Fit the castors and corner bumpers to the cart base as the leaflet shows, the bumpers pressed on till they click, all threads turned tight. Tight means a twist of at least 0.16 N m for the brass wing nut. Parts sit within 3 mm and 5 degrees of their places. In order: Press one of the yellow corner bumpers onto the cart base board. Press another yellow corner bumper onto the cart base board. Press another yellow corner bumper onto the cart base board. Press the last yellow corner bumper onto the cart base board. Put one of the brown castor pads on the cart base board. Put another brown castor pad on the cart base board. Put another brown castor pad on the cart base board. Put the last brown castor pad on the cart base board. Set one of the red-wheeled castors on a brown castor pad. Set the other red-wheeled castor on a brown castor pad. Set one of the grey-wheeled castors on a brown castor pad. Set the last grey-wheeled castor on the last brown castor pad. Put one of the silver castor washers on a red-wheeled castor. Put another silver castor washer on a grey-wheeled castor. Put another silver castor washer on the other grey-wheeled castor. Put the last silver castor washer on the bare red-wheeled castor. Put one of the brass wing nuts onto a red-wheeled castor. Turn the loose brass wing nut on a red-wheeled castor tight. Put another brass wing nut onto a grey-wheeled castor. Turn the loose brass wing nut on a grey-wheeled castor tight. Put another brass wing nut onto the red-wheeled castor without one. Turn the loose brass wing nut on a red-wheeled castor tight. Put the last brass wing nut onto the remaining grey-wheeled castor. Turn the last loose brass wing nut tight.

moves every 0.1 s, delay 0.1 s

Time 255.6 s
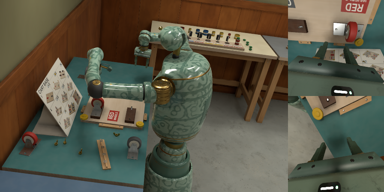C531 R523733749499600500403500526068e592685772 L448734658500600500473500404052e457694588

B515520452
B510513467
B505506485
hold
hold
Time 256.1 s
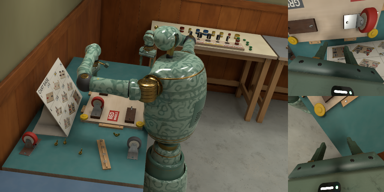C531 R528733751499600499407500536068e600685766 L444734668500600500463500407052e446694597

hold
hold
hold
hold
L498500485
L495502469500499500500
